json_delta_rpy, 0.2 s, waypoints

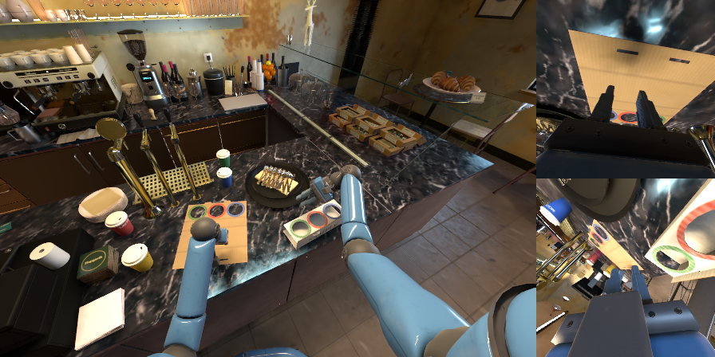R 637 -192 1075, 0 78 -63, -53 -53 -66, 23. L 517 158 997, 34 0 -94, 1 100 0, 40. Base. Head -5 43. Camera 113 -7 1716, 72 -6 -69, -8 -100 0

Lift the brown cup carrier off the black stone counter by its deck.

{"right": {"position": {"x": -0.3, "y": 0.1, "z": 0.2}}, "left": {"position": {"x": -0.2, "y": 0.0, "z": 0.1}}, "base": {"forward": 23.8, "left": -24.8, "turn_left": 0.3}}
